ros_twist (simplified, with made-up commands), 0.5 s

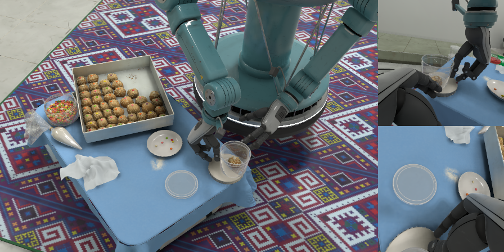R 435 -73 34, 3 45 -89, -5 -89 -45, 1, tips 15 35 124, 16 59 125, 6 44 75. L 318 -11 39, 12 -76 -63, -99 -16 1, 92, tips 15 6 125, 21 -101 125, 4 -100 125. Camera 1102 39 851, -67 -18 -72, -28 96 2

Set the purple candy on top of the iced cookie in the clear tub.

right_twist: {linear: {x: -0.002, y: 0.001, z: 0.000}, angular: {x: 0.00, y: 0.00, z: 0.00}}
right_gripper: {position: 0.001}
right_thumb: {thumb_x: 0.000, thumb_y: 0.000, thumb_z: 0.000}
right_index: {index_x: 0.000, index_y: 0.000, index_z: 0.000}
right_middle: {middle_x: 0.000, middle_y: 0.000, middle_z: 0.000}
left_twist: {linear: {x: 0.000, y: 0.000, z: 0.000}, angular: {x: 0.00, y: 0.00, z: 0.00}}
left_gripper: {position: 0.092}
left_thumb: {thumb_x: 0.000, thumb_y: 0.000, thumb_z: 0.000}
left_index: {index_x: 0.000, index_y: 0.000, index_z: 0.000}
left_middle: {middle_x: 0.000, middle_y: 0.000, middle_z: 0.000}
